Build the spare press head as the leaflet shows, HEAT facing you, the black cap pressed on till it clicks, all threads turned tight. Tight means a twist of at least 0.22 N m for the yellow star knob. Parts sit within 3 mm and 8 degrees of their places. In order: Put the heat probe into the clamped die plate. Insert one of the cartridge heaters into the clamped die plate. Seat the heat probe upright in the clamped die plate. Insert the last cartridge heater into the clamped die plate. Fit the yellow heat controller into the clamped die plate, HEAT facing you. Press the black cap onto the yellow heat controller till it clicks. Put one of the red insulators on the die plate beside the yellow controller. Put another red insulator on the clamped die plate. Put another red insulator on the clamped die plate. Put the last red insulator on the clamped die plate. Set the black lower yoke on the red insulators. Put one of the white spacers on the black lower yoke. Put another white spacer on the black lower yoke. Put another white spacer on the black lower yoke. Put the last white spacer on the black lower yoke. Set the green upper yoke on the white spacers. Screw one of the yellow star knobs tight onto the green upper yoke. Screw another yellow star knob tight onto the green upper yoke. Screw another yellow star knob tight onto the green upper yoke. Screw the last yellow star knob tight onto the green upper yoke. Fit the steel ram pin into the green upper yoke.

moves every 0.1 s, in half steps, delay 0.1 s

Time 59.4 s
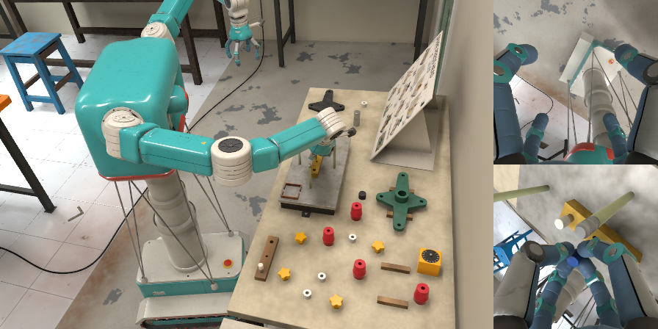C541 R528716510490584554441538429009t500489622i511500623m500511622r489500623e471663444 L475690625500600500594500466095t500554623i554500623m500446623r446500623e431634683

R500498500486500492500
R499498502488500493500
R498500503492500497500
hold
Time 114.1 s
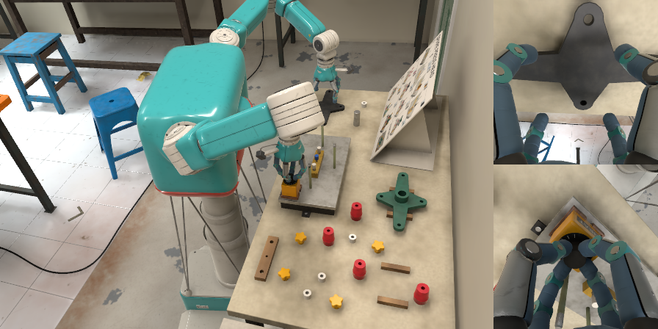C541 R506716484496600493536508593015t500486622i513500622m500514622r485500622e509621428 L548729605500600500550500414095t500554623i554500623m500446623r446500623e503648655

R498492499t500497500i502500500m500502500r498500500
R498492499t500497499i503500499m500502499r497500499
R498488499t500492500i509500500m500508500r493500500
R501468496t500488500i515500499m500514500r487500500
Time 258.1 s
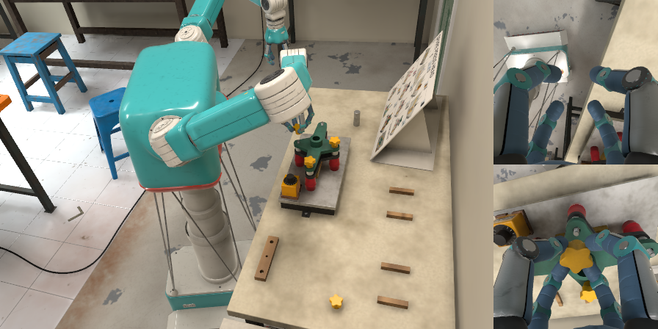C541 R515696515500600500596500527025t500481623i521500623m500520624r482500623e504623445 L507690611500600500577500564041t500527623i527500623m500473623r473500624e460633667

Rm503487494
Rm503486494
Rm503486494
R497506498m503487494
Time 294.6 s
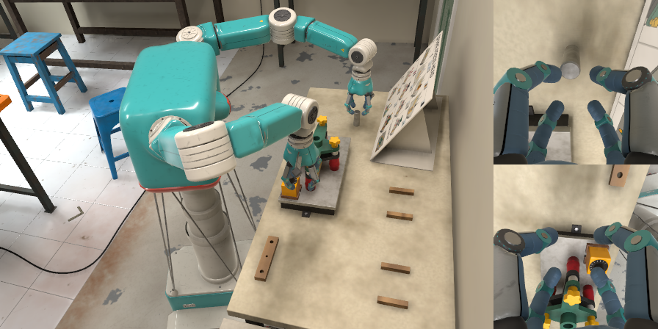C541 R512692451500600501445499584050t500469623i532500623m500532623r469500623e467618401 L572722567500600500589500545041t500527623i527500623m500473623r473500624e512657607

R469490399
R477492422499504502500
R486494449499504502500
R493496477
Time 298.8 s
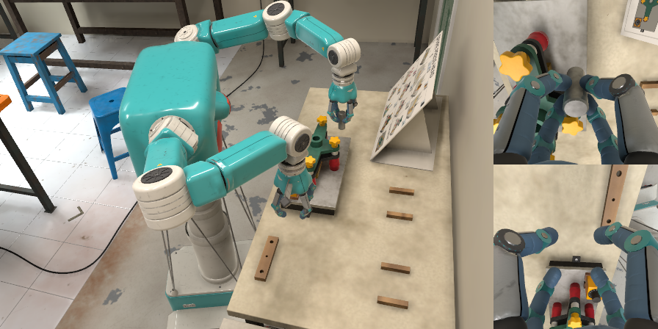C541 R506691430500600500449500586050t500469623i532500623m500532623r469500623e447632388 L547697522500600500591500541016t500515623i515500623m500486622r486500623e509642584

L420464444500502500500
L437480457
L456494472
L480500487t500481488i472501481m499525483r528501481
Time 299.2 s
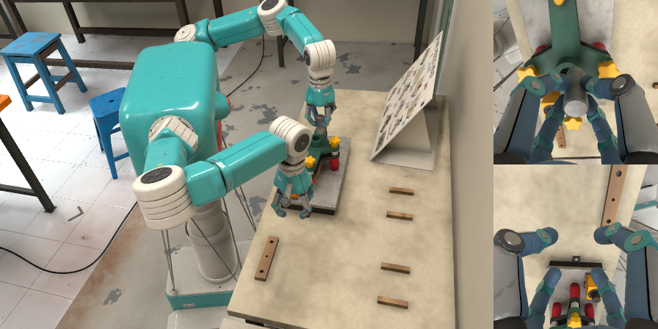C541 R506691430500600500449500586050t500469623i532500623m500532623r469500623e447632388 L530690510500600500592500540016t500515623i515500623m500486622r486500623e506636579

Li472501482m499525483r528501482
Li472501482m499525483r528501482
Li472501482m499525483r528501482
L499498502i472501481m499525483r528501482
L498502503i472501481m499525483r528501482
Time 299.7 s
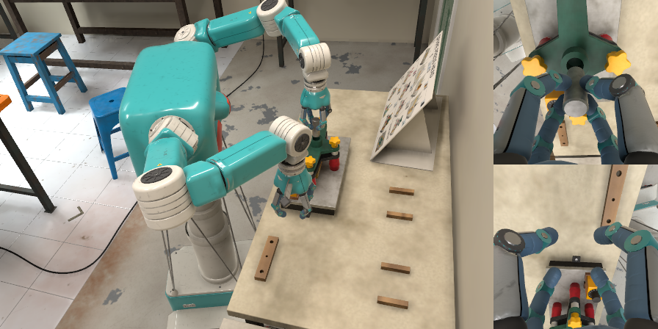C541 R506691430500600500449500586050t500469623i532500623m500532623r469500623e447632388 L528691508500600500592500540016t500514622i515500623m500486622r486500623e506636578

L498506506i472501481m499525483r528501481
L500506507i472501482m499525483r528501482
L499506504501500498500i472502482m499525483r528502482
L499506502i472502482m499525483r528502482
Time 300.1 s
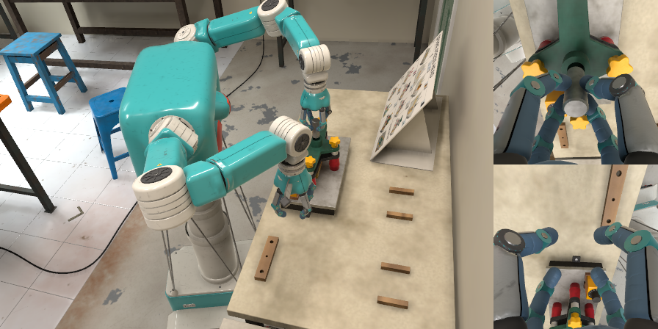C541 R506691430500600500449500586050t500469623i532500623m500532623r469500623e447632388 L528692509500600500592500540016t500514622i515500623m500486622r486500623e507636579

L497506500i472502482m499525483r528502482
L497508500i472502482m499525483r528502482
L497510500i472502482m499525483r528502482
Li472502482m499525483r528502482
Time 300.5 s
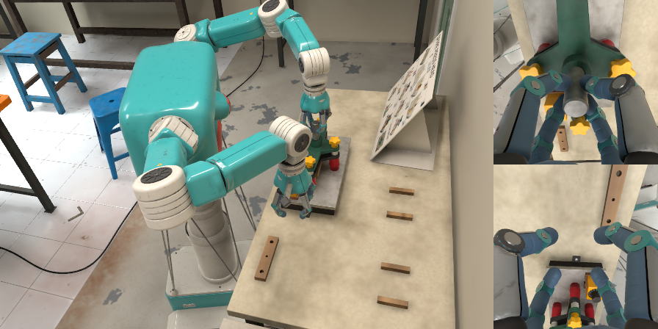C541 R506691430500600500449500586050t500469623i532500623m500532623r469500623e447632388 L528695509501600500592499540016t500514622i515500623m500486622r486500623e507637579

Li472502481m499525483r528502482
Li472502481m499525483r528502482
Li472502482m499525483r528502482
L500498500i472502482m499525483r528502482
L500508500i472502482m499525483r528502482
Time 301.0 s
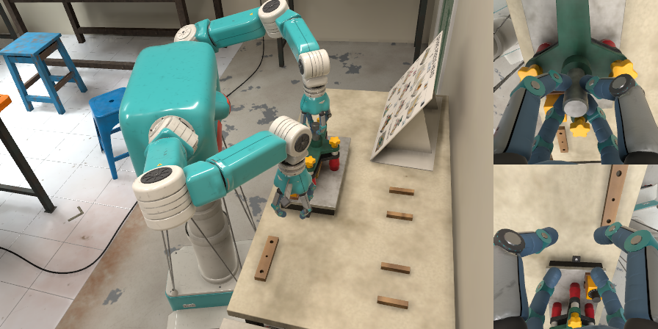C541 R506691430500600500449500586050t500469623i532500623m500532623r469500623e447632388 L528696509501600500592499540016t500514622i515500623m500486622r486500623e507638579

L498518499i472502482m499525483r528502482
L497518500i472502482m499525483r528502482
L497512500i472502482m499525483r528502482
Li472502482m499525483r528502482
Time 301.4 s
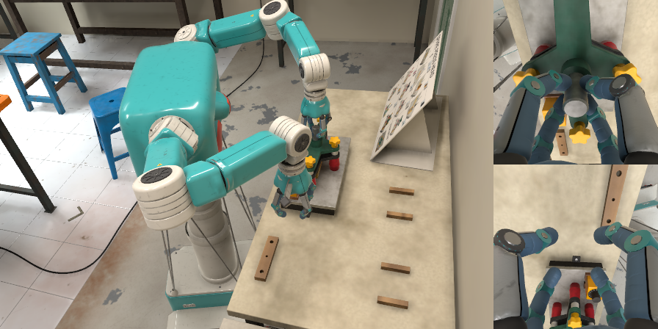C541 R506691430500600500449500586050t500469623i532500623m500532623r469500623e447632388 L528699509501600500592499540016t500514622i515500623m500486622r486500623e507639579

Li472502482m499525483r528502482
Li472502482m499525483r528502482
Li472502482m499525483r528502482
Li472502482m499525483r528502482
Li472502482m499525483r528502482
Li472502482m499525483r528502482
Lt500488493i482502490m499516491r518502490
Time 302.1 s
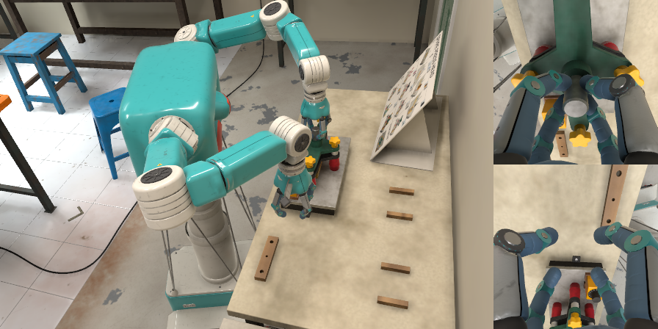C541 R506691430500600500449500586050t500469623i532500623m500532623r469500623e447632388 L528700509501600500592499540016t500515622i515500623m500486622r486500623e508640579

Lt500498499i497500499m500503499r503500499
Lt500501500i501500500m500499500r499500500
L500494500t500502500i502500500m500498500r498500500
L500492500t500503500i503500500m500497500r497500500
L498492499t500506500i507500500m500494500r493500500
L497484500t500512500i513500499m500488500r487500500
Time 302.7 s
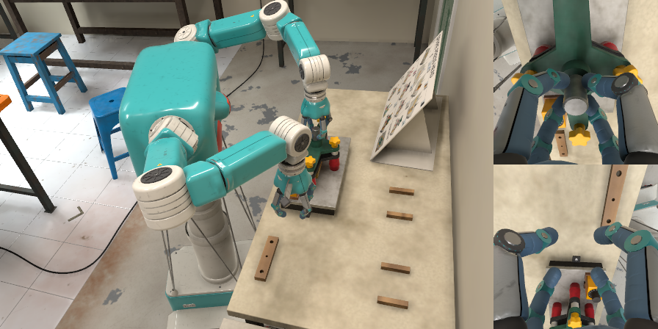C541 R506691430500600500449500586050t500469623i532500623m500532623r469500623e447632388 L528699509501600500592499540021t500517623i518500624m500483623r483500623e507640579

L497466500t500510500i511500499
L497452510i507500500r493500500
L493452532r497500500
L485460559
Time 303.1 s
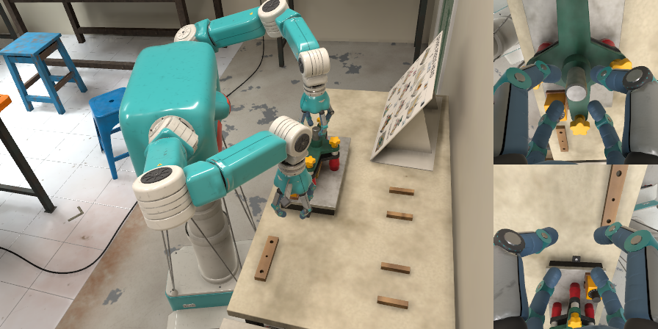C541 R506691430500600500449500586050t500469623i532500623m500532623r469500623e447632388 L528693510501600500592499540043t500528623i528500623m500472623r472500623e507636580

L479466590
L475468609
L472470617
L472472617
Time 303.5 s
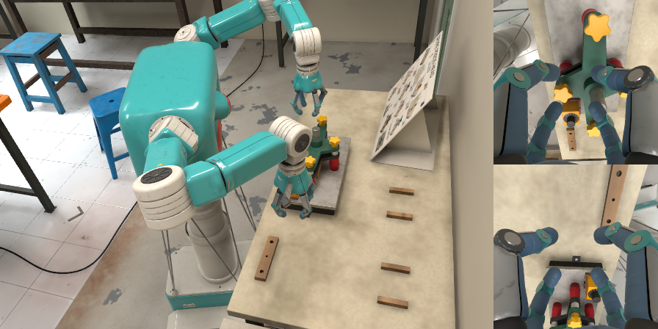C541 R506691430500600500449500586050t500469623i532500623m500532623r469500623e447632388 L523685530501600500592499540045t500529623i529500623m500471623r471500624e506629605

L473474618
L474474616e461484611
L472476612e454488603
L475478599e454494590
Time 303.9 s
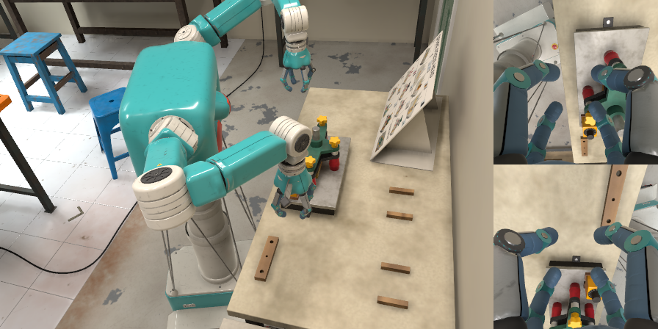C541 R506691430500600500449500586050t500469623i532500623m500532623r469500623e447632388 L519681552501600500592499540045t500529623i529500623m500471623r471500624e501627623

L480484575e462500567
L488488549e474500541
L494494521e488500516
hold
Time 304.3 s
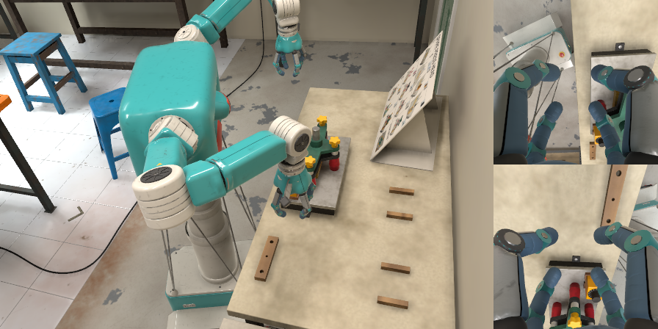C541 R506691430500600500449500586050t500469623i532500623m500532623r469500623e447632388 L515678569501600500592499540045t500529623i529500623m500471623r471500624e493626639

hold
hold
hold
hold
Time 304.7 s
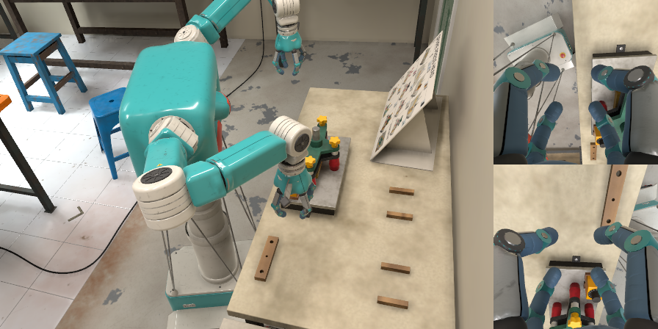C541 R506691430500600500449500586050t500469623i532500623m500532623r469500623e447632388 L515677570501600500592499540045t500529623i529500623m500471623r471500624e492626639

hold
hold
hold
hold
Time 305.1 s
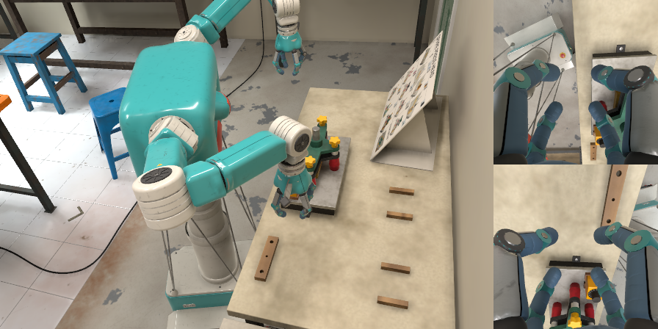C541 R506691430500600500449500586050t500469623i532500623m500532623r469500623e447632388 L515677570501600500592499540045t500529623i529500623m500471623r471500624e492626639

hold
hold
hold
hold
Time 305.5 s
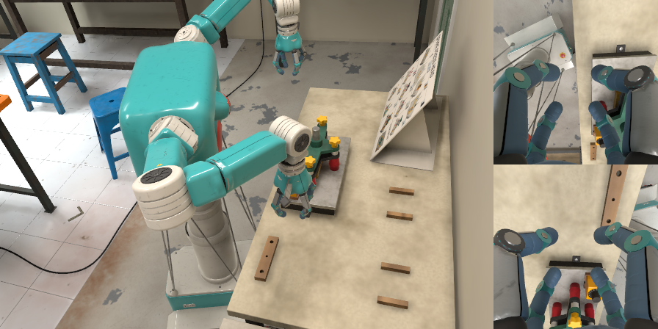C541 R506691430500600500449500586050t500469623i532500623m500532623r469500623e447632388 L515677570501600500592499540045t500529623i529500623m500471623r471500624e492626639

done
